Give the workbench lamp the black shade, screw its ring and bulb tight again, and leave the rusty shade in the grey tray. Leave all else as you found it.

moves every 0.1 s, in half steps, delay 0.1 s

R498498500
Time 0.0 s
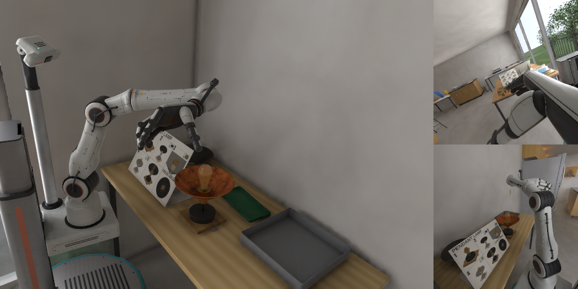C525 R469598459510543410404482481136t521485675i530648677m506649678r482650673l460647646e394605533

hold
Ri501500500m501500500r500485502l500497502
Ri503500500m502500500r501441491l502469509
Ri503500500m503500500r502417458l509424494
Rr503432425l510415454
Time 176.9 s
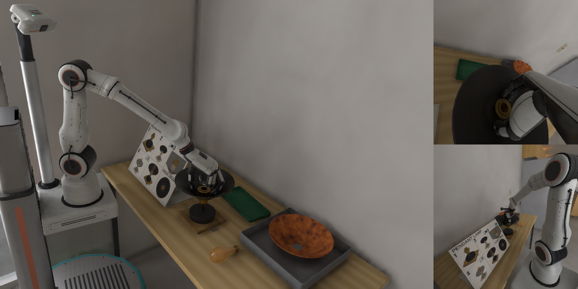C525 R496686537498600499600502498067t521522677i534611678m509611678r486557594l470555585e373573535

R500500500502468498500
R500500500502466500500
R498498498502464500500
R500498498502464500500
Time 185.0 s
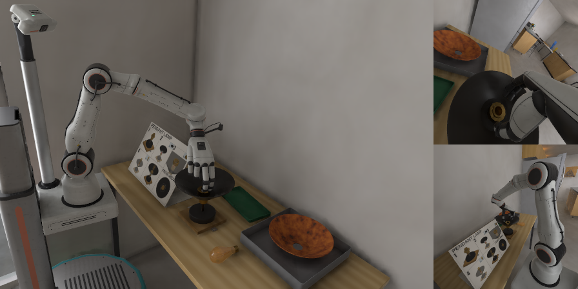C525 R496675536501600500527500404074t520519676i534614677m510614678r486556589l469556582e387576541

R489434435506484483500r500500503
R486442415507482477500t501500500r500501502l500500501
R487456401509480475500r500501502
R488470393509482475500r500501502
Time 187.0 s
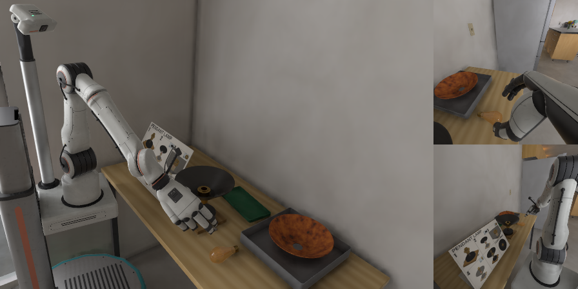C525 R497676471546582535560501420074t521519676i534615677m510614678r486557594l469556584e374574528

R514554480509498489500
R518568482511498487500
R521576488508498485500
R524586495507500487500
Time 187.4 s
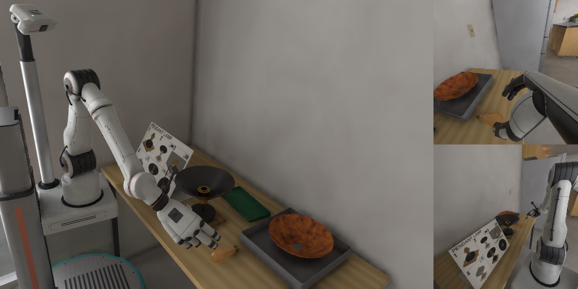C525 R501689467551575541562501422074t521519676i534615677m510614678r486557594l469556584e384577518

R525588505507500491500
R521572512
R515548512502502496500
R507522509
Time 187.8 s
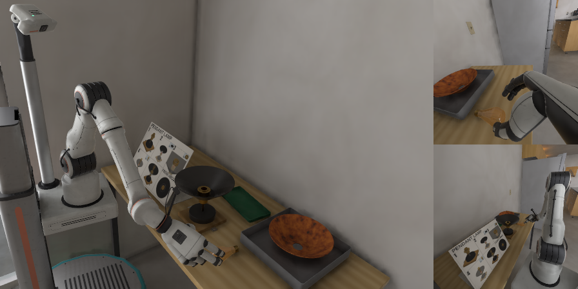C525 R507706467555571545563501422074t521519676i534615677m510614678r486557594l469556584e399585506

hold
hold
hold
hold
hold
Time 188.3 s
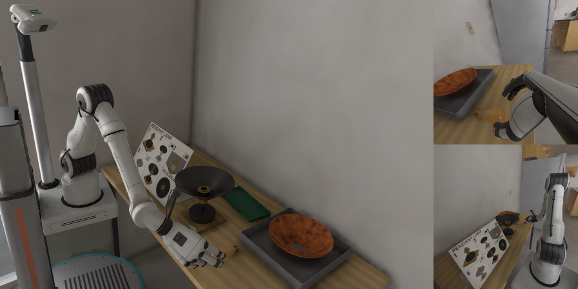C525 R507707468556570544562500422074t521519676i534615677m510614678r486557594l469556584e399585506

hold
R498498504
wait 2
R501512512500502500500
R504526520500506500500
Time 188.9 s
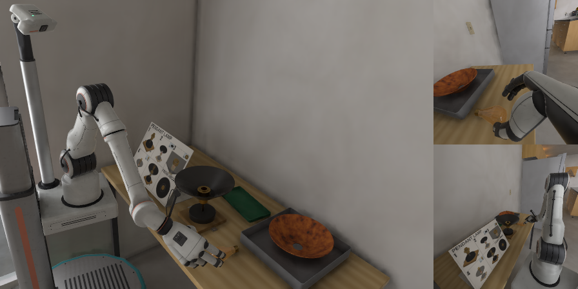C525 R507707468556570544562500421074t521519676i534615677m510614678r486557594l469556584e400585506

R510528521
R514520517
R514520515
R514520515
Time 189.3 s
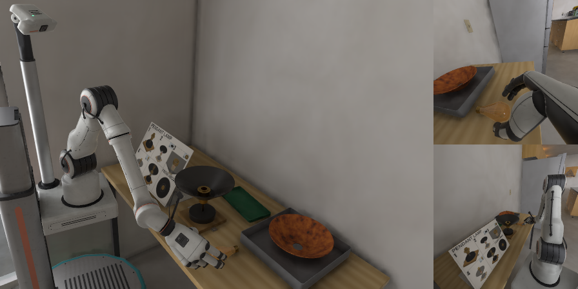C525 R510713472556570543560501420074t521519676i534615677m510614678r486557594l469556584e404588505

R515518512
R513516513
R507508507
hold
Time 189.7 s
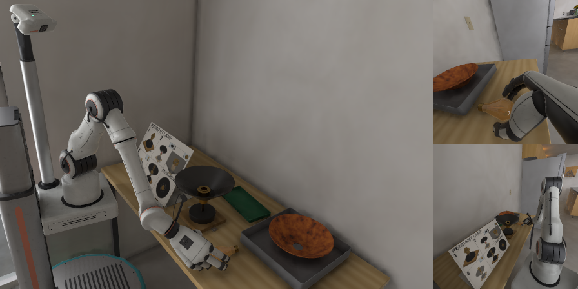C525 R513717475556570543560501420074t521519676i534615677m510614678r486557594l469556584e408590505

hold
R498498502
Rt500503500i500497500m499497500
Rt500505500i500495500m499495500
hold
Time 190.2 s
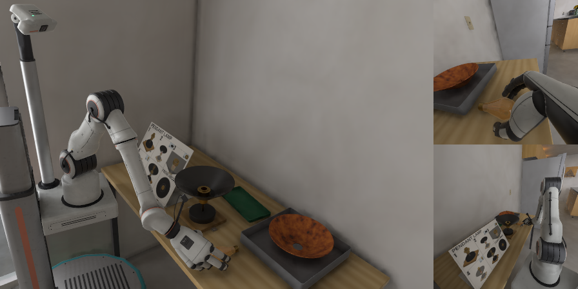C525 R513718475557570543560500420071t521520676i534613677m509613678r486557594l469556584e408590505

Rt500504500i500496500m500495500
Rt500504500i500496500m500495500
Ri500496500m500495500
Rt500503500i500496500m500495500
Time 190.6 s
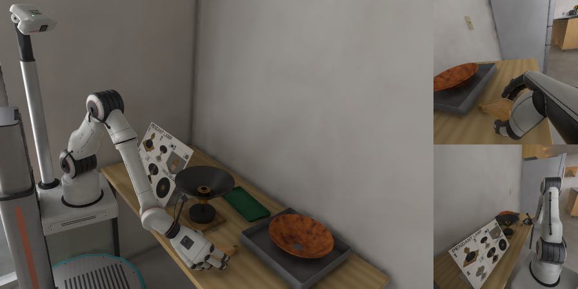C525 R513718475557570543560500420059t522526676i534607677m509606678r486557594l469556584e408590505

Rt500503500i500496500m500495500
Rt500499500m500501500
Ri500497501
Ri500497501
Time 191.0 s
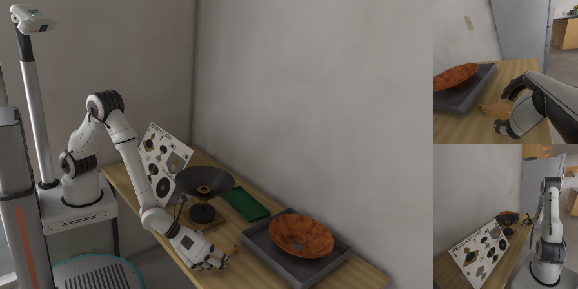C525 R513717475557570543560500420057t522525677i534603678m509605678r486557594l469556584e408590505

Rt500501500i500501500
Rt500508499i499498499m500496499r500500499l501500499
Rt501515498i499495498m500493498r500500496l501501496
R498496500t501519497i499491499m500491498
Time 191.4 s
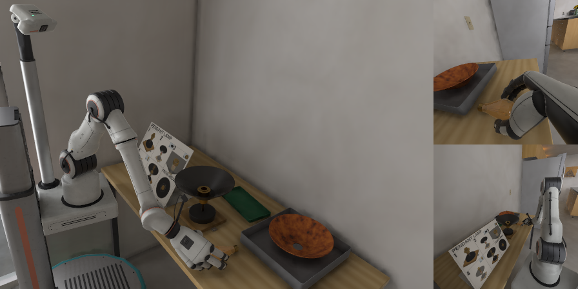C525 R513718475557570543560500420054t522528676i534602678m509604677r486557592l470556583e408590505

R498484500i499491499r500500496l501501496
R500468500t501518497i499490499m500491498r500500496l501501497
R500456502r500500496l501501497
R502446504498498502500i499491498m500491498r500501496l500501497
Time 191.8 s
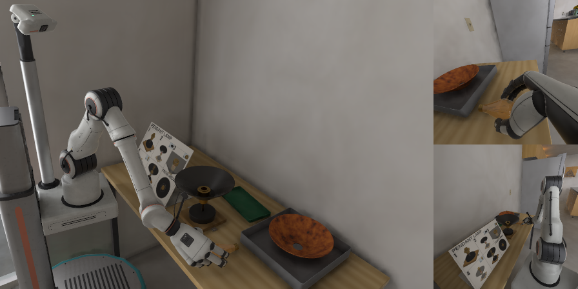C525 R513712475557570543560500420053t521528676i534601678m509603677r486557587l470558578e404587507

R505428506496496504500r500501496l500500497
R507416507495492507500r500501496l500501497
R509420511493488509500
R509432511491486509500t501519497r499501497l500501497
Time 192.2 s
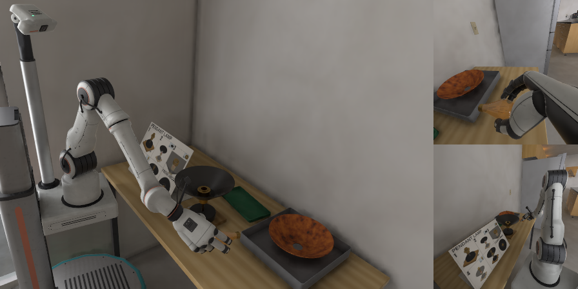C525 R514696476551574543564500423053t521528676i534601678m509603678r486558582l470559574e395581514

R509438511491484509500
R509438511491484509500r499502498
R509440511491484511500
R510442513489484511500
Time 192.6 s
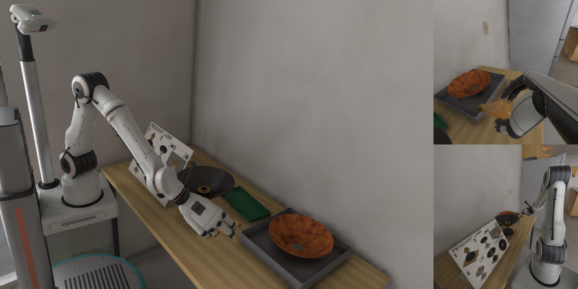C525 R516685478542580542571500430053t521528677i534601678m509603678r486559580l469559572e391579518

R510440517487482512500r500502499
R511436523485480512500
R509430523483478514500
R512424531481474514500
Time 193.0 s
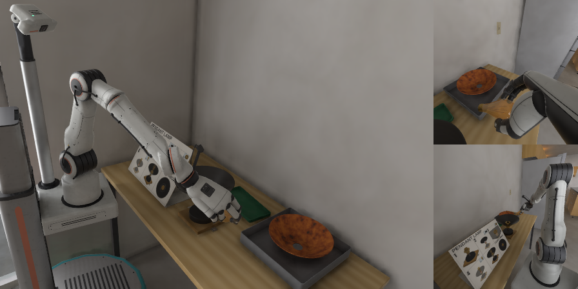C525 R518670483527588538581500442053t521528677i534601678m509603678r486561579l469559572e388577522

R510422535479474514500
R509422541477472513500
R507422545477472511500
R506430550477472511500
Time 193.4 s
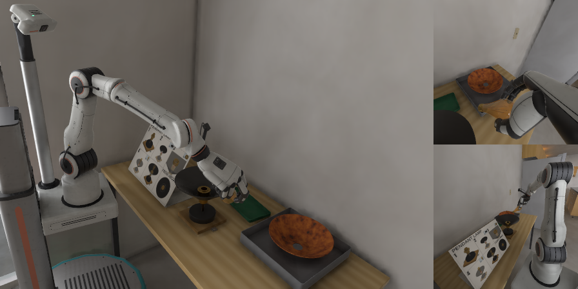C525 R519654490512596526591500459053t521528677i534601678m509603678r486561579l469559572e387576525

R504436552477472511500
R500440556475472509500
R496448557477472507500
R493454561476472505500
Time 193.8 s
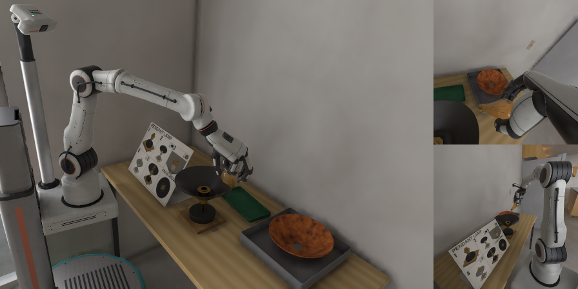C525 R519643500503599511597500476053t521528677i534601678m509603678r486561579l469559572e386576528

R489462564476472505500
R485470566474472503500
R481476565474472501500
R477488563476472501500
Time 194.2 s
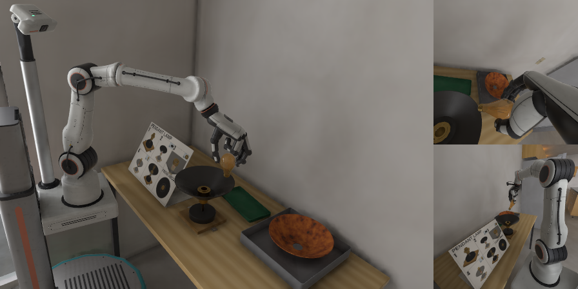C525 R516635512500600491600499497053t521528677i534601678m509603678r486561579l469559572e382575532

R473496561476472501500
R469504562476472499500
R466510558477474497500
R463518550477474495500
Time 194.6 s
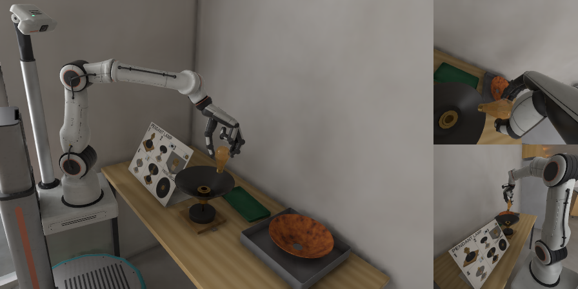C525 R511635525505596472598500518053t521528677i534601678m509603678r486561579l469559572e374573535

R461526549475472495500
R459534543477472493500
R458540539479474492500
R455548531481476492500
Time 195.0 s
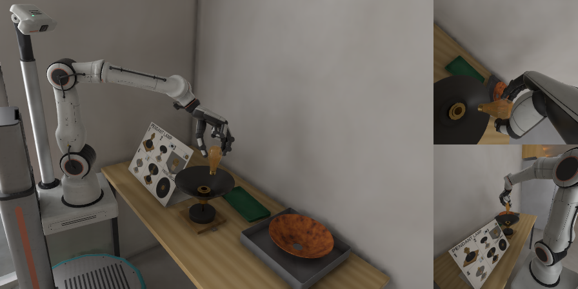C525 R502642535520587455592500540053t521528677i534601678m509603678r486561579l469559572e359573535

R457556525485480494500
R466554516491488495500
R483542506496496498500
R494532501
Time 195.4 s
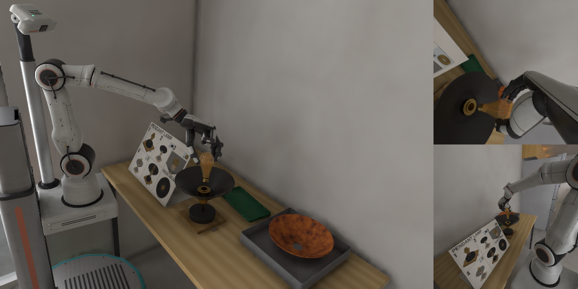C525 R496653538528582450587500549053t521528677i534601678m509603678r486561579l469559572e352574533

R498530500502500502500
R498518500
R498508500
hold
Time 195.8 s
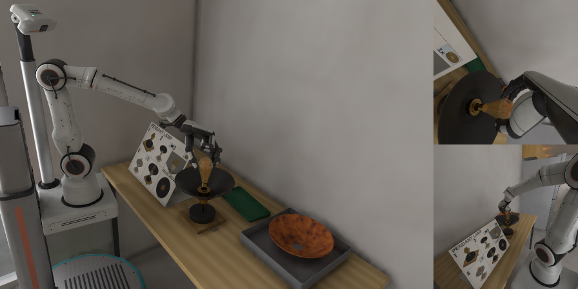C525 R495657539528582451587500549053t521528677i534601678m509603678r486561579l469559572e353574533

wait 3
R500498498
R502498496
hold
hold
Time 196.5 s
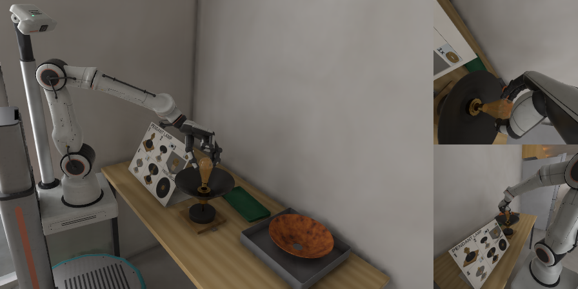C525 R495657538528582451587500549053t521528677i534601678m509603678r486561579l469559572e353574533

R500504500500500502500
R500510500t502519497
R500512500502500502500
R500512500502500502500
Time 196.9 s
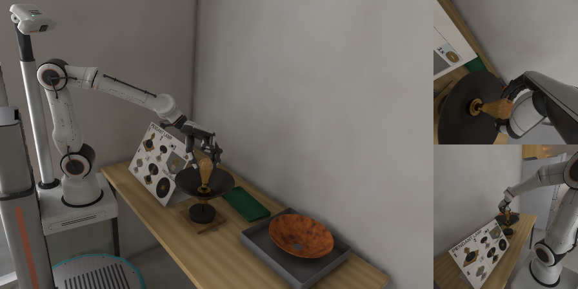C525 R496658538527583451587501549053t521528677i534601678m509603678r486561579l469559572e354573533

R500510500
R498510500
R498508500
R500508500
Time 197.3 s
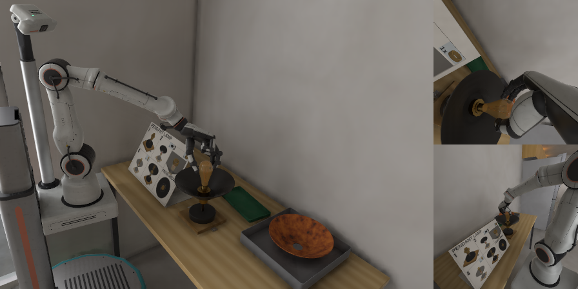C525 R496661539526584452587501549053t522528677i534601678m509603678r486561579l469559572e355573534

R500510498
R500508498
R500504500
R500504498
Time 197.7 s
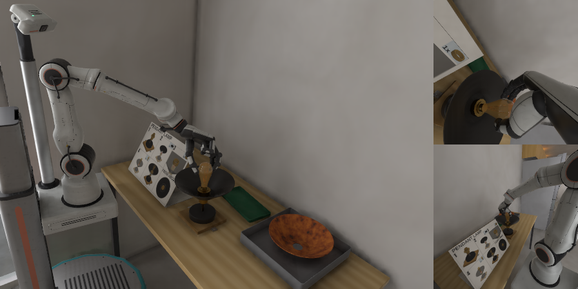C525 R495663539526583451587501549053t522528677i534601678m509603678r486561579l469559572e356573534

hold
hold
R502504498500508500500
R502504498500518500500
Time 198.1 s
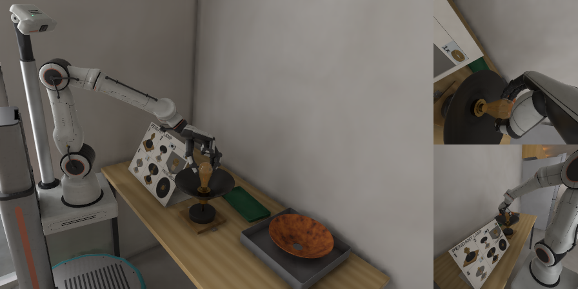C525 R495663539526583451588501548053t522528677i534601678m509603678r486561579l469559572e356573534

R504504500500526500500
R506504499500534500500
R506502497500538500500
R506502497498540500500
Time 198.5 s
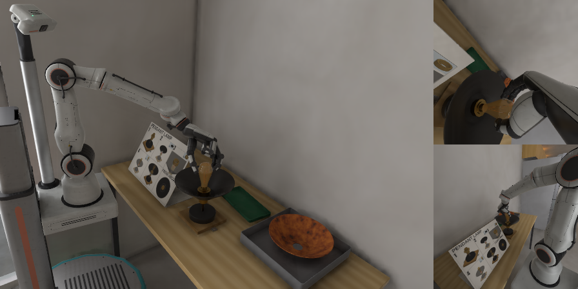C525 R496663539513584447597501525053t521528677i534601678m509603678r486561579l469559572e362573535

R506502497498540500500
R504502498498538500500
R504502496498538500500
R504502496498540500500
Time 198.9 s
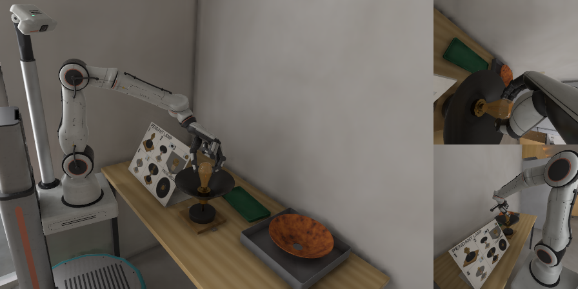C525 R496663539499584445600501500053t522529677i534602678m509604678r486561579l469559572e370573537

R504502496498538500500
R504502496498538500500
R503502494498538500500
R503502494498538500500
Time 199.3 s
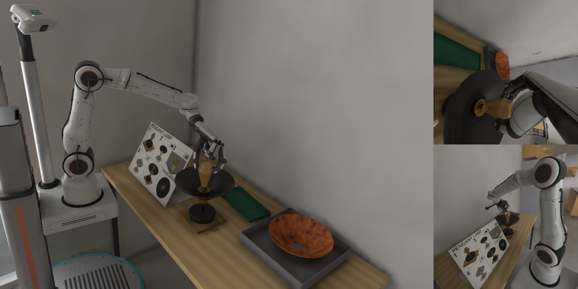C525 R497663539482584449595501468053t522528677i534602678m509603678r486561579l469559572e384575543

R501502494498538500500
R501502494498540500500
R501502494498540500500
R501502492498540502500
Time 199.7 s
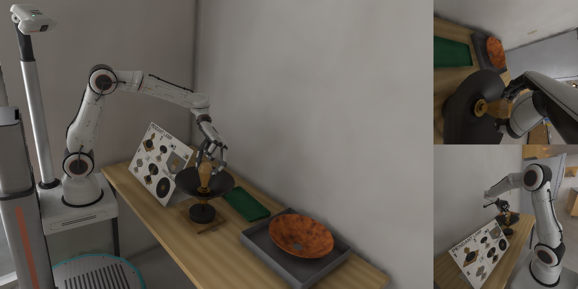C525 R497663539468584456581501442053t522529677i534602678m509604678r486561579l469559572e395579547

R499502492498538502500
R499502492500538500500
R499502492500538500500
R497502492498538502500
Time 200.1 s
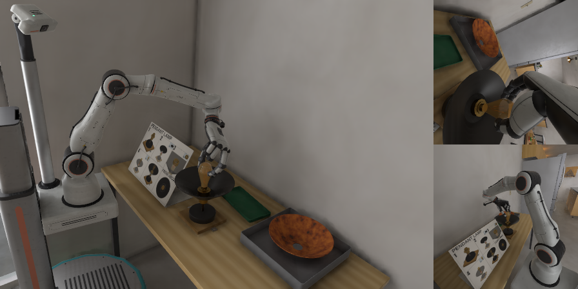C525 R498663538457584468562501421053t522529677i534602678m509604678r486561579l469559572e406584549

R497502492498538502500
R497502492498540502500
R497502492498540502500
R497502492498538502500
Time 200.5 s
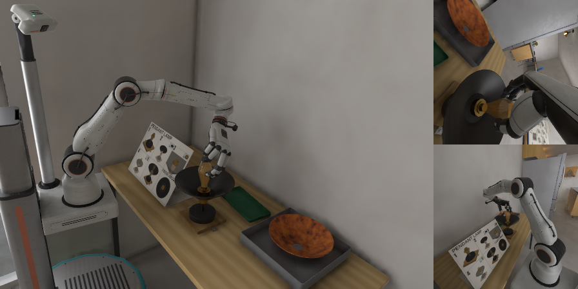C525 R498663538449584481537501407053t522529677i534602678m509604678r486561579l469559572e416591550

R495502493500530500500
R493502495500520500500
R494502497498510502500
R494502499498504502500
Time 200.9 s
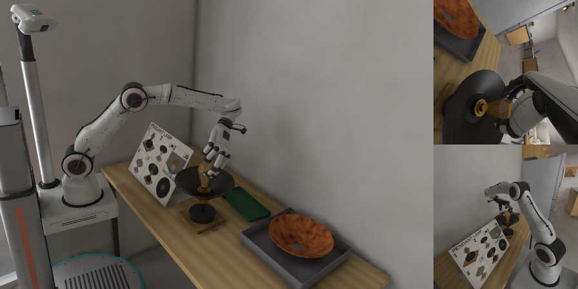C525 R498663537447584489522501402053t522528677i534602678m509603678r486561579l469559572e421594550

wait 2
Rt500509498i499496499m500495499
Rt499500500i500500501m500499500
Rt500499500i500501500m500501500
R494500499500498500500t500499500i500502500m500502500
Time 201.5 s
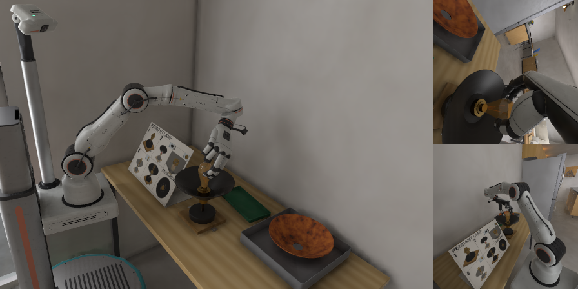C525 R498663537446584489521501402055t522527677i535603678m509604678r486561579l469559572e421595550

R494496497507492489500t500499500i500502499m500503500
R492494497516488478500t500498500i500503500m500503500
R489492495519486474500t500493500i500508500m500507500r500498505l500498505
R492492497521486471500t499494500i499507500m500505500
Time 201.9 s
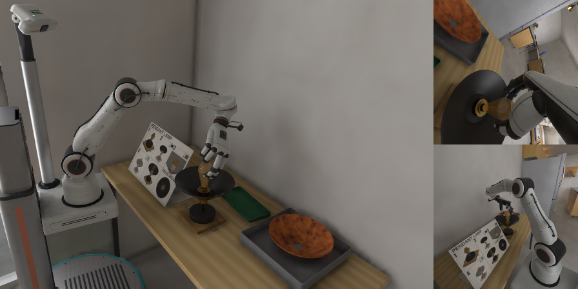C525 R497663537455589493528506404061t522525677i535606678m509607678r486561579l469559572e415589548

R494492497521486471500t499497500r500498510l501498508
R492492497523486473500r500499507l501499506
R491494495523486475500r500500505l500500504
R491494493525486475500r500500503l500500502
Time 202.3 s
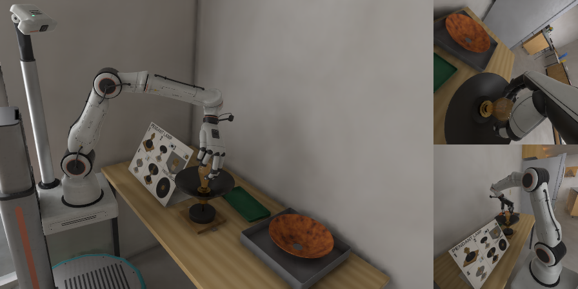C525 R497663537472596504540515410070t521520677i534612678m509612678r486558590l469556581e399580543

R493494493525486475500r500500503l500500502
R493494495524484477500
R496496498517472486500r500499502l501499502
R500496500507456495500
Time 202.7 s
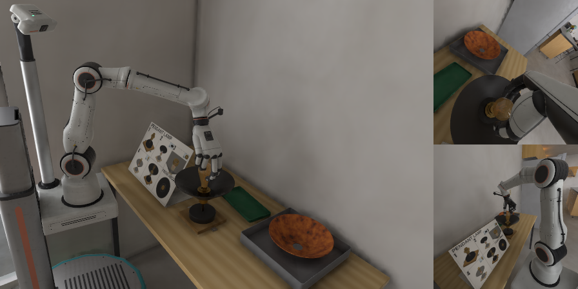C525 R496662537485597519558524422070t521520677i534612678m509612678r486558593l469556584e381574537

R502498502502438498500
R502498502500426498500
R500496502500424498500
R500498502502428498500
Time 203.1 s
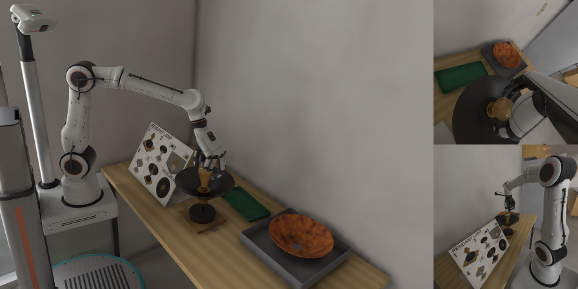C525 R496662537477597509589524461070t521520677i534612678m509612678r486557594l470555585e378574536

R500498504502430498500
R498498504502432498500
R498498502502432498500
R498498502502430500500
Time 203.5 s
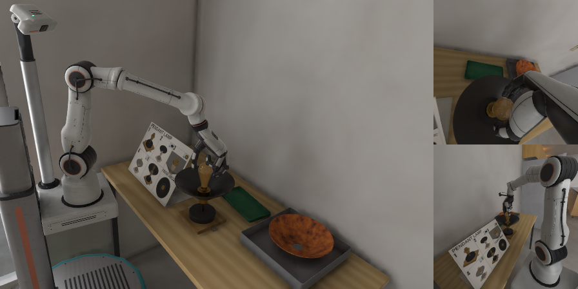C525 R496662537477597496596524512070t521520677i534612678m509612678r486557594l470555585e379574535

R498498502502430500500
R498498504504430500500
R496498504504430500500
R496500502502426502500
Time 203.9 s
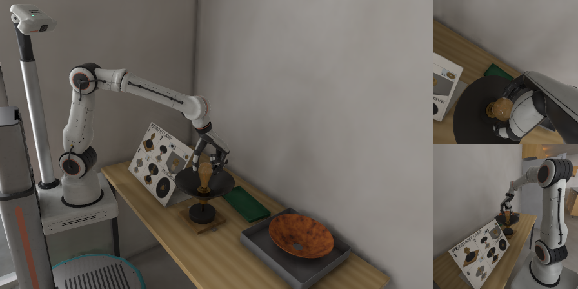C525 R496662537482597485577523560070t521520677i534612678m509612678r486557594l470555585e384575533

R494500501502422502500
R494498503502420502500
R494498503502414502500
R494500501500410502500
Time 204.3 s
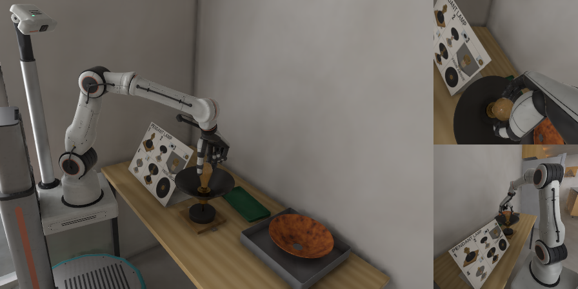C525 R496662538495597477528523593070t521520677i534612678m509612678r486557594l470555585e394578532

R494500499500410504500
R494498501500410504500
R494500501500418504500
R494500499500436504500
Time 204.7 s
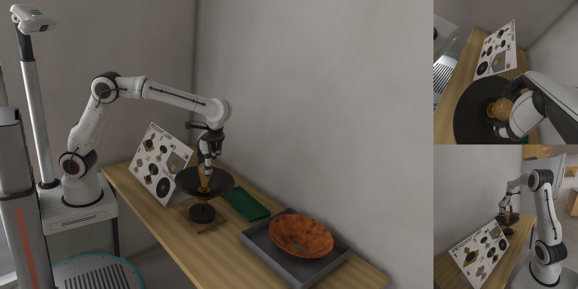C525 R496662537510597479464524590070t521520677i534612678m509612678r486557594l470555585e404582532

R496500498498460504500
R498498500498482504500
hold
hold
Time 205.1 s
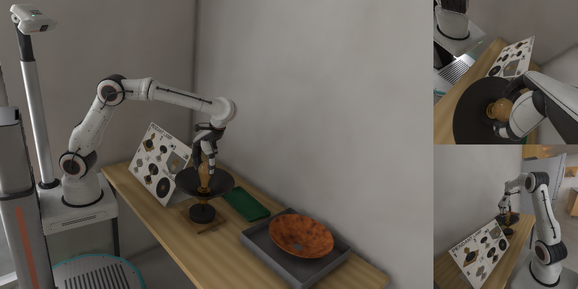C525 R496662537513597480447523582070t521520677i534612678m509612678r486557594l470555585e407583533

hold
R498500500500500500500
Rt500503500i500498500m500498500
Rt500505500i500495500m500495500
Rt500505500m500495500
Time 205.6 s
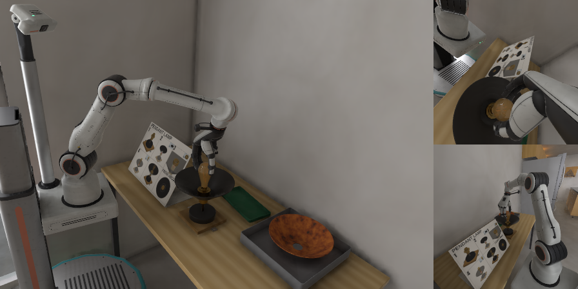C525 R496662537512597480448523582066t522523677i534610678m509610678r486557594l470555585e407584533

Rt500505500i500495500m500495500
Rt500504500i500496500m500495500
Rt500499500i500496500m500495500
Ri500496500m500499500
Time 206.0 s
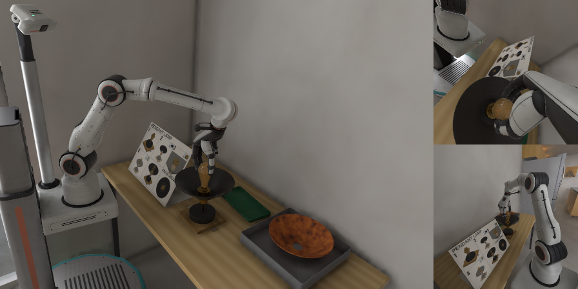C525 R496662537512597480448523582057t522525677i534605678m509604678r486557594l470555585e407584533

Rt500502500i500501500
Rt500509499i500498500m500496499r500500498l500500499
R498498498t501516498i499494499m500493498r500500496l501500496
R498498498500502500500t501520496i499491498m500490497r500500496
R498498500500520500500r500500496l501501496
R500498502500542500500t502519496i499491498m499489497r500500496l501501496
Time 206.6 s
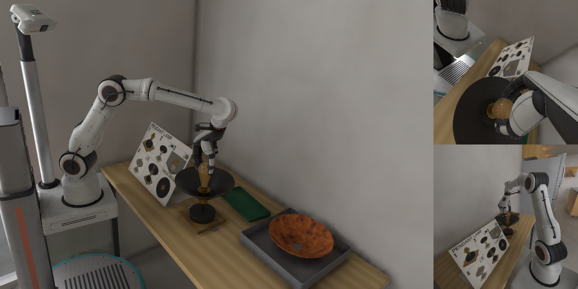C525 R496662537512597480448523582054t521528677i534603678m509603678r486557590l470555581e407584533

R500498502500564498500t502519497i499491499r500500496
R502498500500582498500r500501496l500501497
R502498500500590498500r500501496l500501497
R504498498500588498500
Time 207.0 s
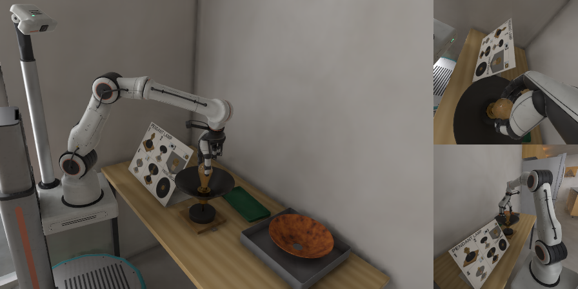C525 R496662538499597476498524597054t521528677i534603678m508603678r486557585l470557577e400580532

R502498498500588496500r499501496l500501497
R502498496500586496500
R502498496500582496500
R499498494498578496500r500502499l500501499
